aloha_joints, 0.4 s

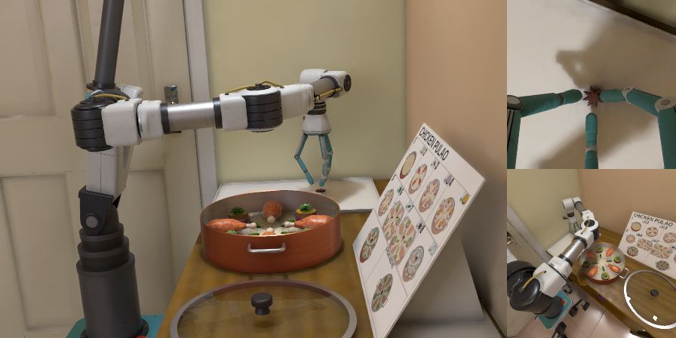R joints 106 -1 -89 60 -89 92 -108, 622 164 39, 0 0 -100, 98 -19 0, 27, tips 0 -20 200, 17 10 200, -17 10 200. Torso joints 174. Base. Camera 563 -1601 549, -7 96 -25, 100 6 -7
[1.843, -0.018, -1.547, 1.051, -1.562, 1.605, -1.884, 0.15, 0.000, -0.020, 0.200, 0.017, 0.010, 0.200, -0.017, 0.010, 0.200, 0.174, 0.000, 0.000, 0.000]

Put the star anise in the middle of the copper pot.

[1.816, -0.019, -1.562, 1.046, -1.579, 1.578, -1.888, 0.23, 0.000, -0.026, 0.200, 0.023, 0.014, 0.200, -0.023, 0.014, 0.200, 0.174, 0.000, 0.000, 0.000]
